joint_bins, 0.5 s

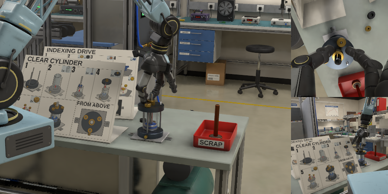R joints 5 31 1 105 17 47 -22, 702 16 152, -1 23 -97, 100 10 1, 25, tips 0 -24 176, 30 124 157, 0 24 178, -30 125 157. Torso joints 475. Camera -581 -1121 602, 72 65 -26, 67 -74 2

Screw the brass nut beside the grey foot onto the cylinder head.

114 130 124 123 131 128 137 39 128 130 127 128 128 128 128 129 128 128 128 128 128
